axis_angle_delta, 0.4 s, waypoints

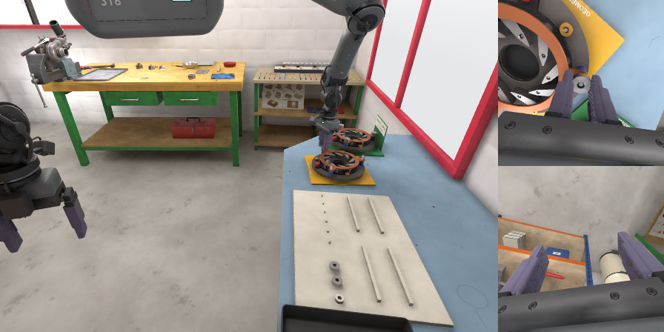R 307 -243 259, 0 0 -100, 0 100 0, 94. L -154 620 80, 0 0 -100, -100 -10 0, 23. Base. Camera 753 -5 613, -82 25 -52, 30 95 -1

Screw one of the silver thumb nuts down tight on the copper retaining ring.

right position: 0.0 0.0 0.0
left position: 0.0 0.0 -0.1; rotation: 0.03 0.03 -1.00 0.3; gripper: 3.5
base: 0.0 0.0 0.0
